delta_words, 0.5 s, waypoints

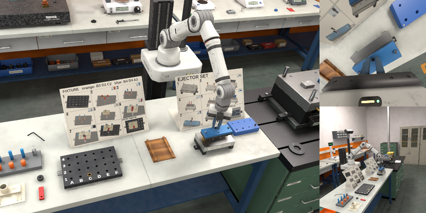R 374 1032 1146, 0 100 0, 98 0 -19, 15. Base. Camera 1150, 5 63 78, 100 -8 0

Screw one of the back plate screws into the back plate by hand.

R down 1 ccw 20 B500500500
